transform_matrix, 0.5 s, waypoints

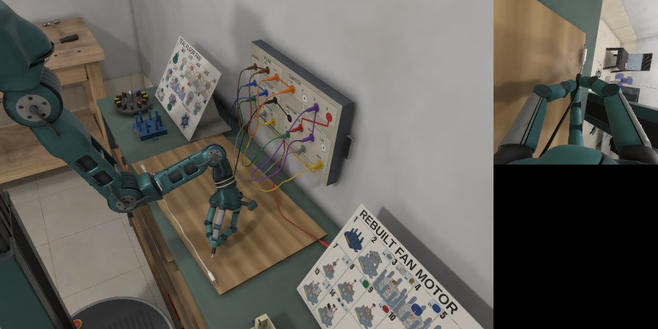R 397 -178 906, -54 -51 -67, -84 29 46, 5, tips 0 -8 152, 14 8 155, -7 4 152. Base. Camera 121 -834 1766, 38 67 -63, 88 -48 2
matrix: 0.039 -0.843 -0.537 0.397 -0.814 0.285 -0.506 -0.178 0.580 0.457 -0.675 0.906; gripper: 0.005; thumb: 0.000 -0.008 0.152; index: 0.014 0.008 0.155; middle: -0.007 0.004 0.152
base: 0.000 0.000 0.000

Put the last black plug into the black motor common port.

matrix: 0.425 -0.872 -0.244 0.434 -0.831 -0.268 -0.488 -0.119 0.360 0.410 -0.838 0.951; gripper: 0.000; thumb: 0.000 -0.003 0.150; index: 0.008 0.005 0.153; middle: -0.005 0.003 0.150
